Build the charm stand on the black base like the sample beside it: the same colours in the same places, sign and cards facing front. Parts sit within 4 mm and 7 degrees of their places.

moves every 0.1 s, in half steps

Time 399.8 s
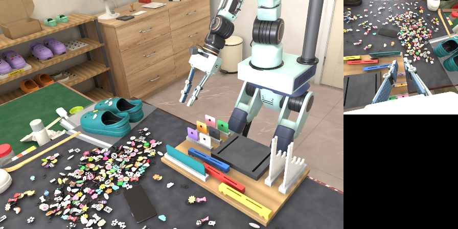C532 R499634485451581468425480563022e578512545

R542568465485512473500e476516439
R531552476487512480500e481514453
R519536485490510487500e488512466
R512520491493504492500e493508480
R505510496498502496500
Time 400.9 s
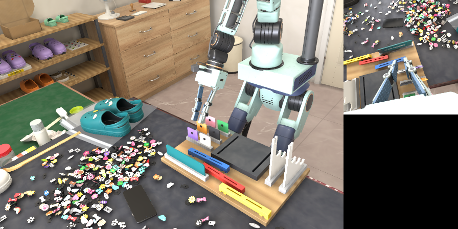C532 R506647478462585463430500571022e574516533

B497509500
B495513500
B494517500
B493521501
B492525501
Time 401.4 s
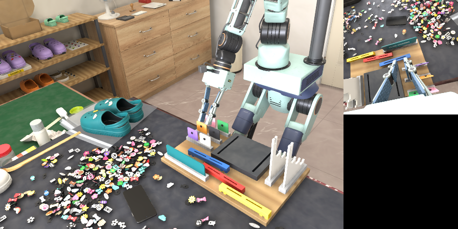C532 R514647474462585463430500571022e581516529

B491528500
B490530500
B489532501
B488534501
B488536500
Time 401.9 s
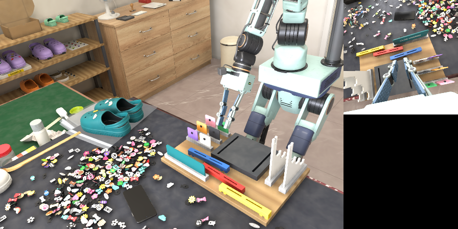C532 R530647465462585463430500571022e597516521

B487538500
B487538501
B487538501
B487538500
B488536500
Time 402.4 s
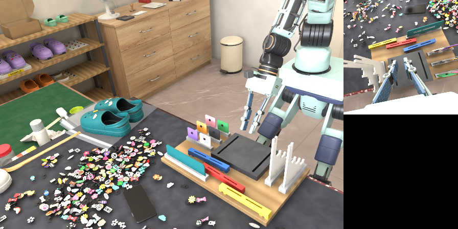C532 R549647455462585463430500571022e616516511

B488535501
B489533501
B489531500
B490528500
B491525501
